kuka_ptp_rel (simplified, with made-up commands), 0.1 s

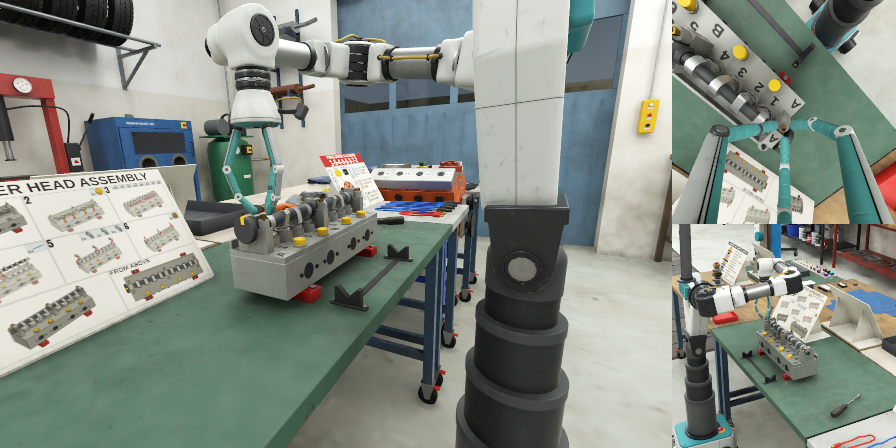R joints 103 14 -95 97 -81 87 156, 428 92 979, 1 0 -100, -29 96 0, 22, tips 0 -17 199, 16 9 200, -14 9 200. Torso joints 333. Base. Camera -12 522 1083, 53 -82 -23, -84 -54 -4

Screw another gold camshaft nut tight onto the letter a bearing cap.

PTP_REL {A1 0.04, A2 -0.06, A3 0.04, A4 -0.14, A5 0.06, A6 0.06, A7 -0.08}
GRIP(22.4)
